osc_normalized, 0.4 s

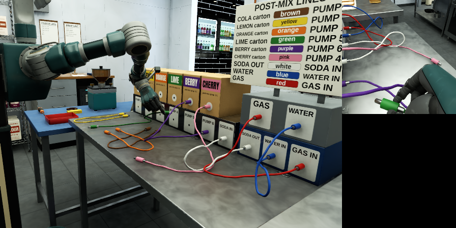R 504 -323 947, 42 -43 -80, -70 -72 1, 5, tips 18 32 124, 16 58 126, 7 45 63, -10 43 56, -22 42 51. Base. Camera -248 -1133 1195, 69 69 -23, 71 -70 3

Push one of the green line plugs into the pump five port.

[0.184, 0.045, -0.120, 0.012, -0.005, 0.446, 1.00, -0.001, 0.030, -0.007, -0.001, -0.020, -0.009, 0.000, 0.000, 0.000, 0.000, 0.000, 0.000, 0.000, 0.000, 0.000, 0.000, 0.000, 0.000]
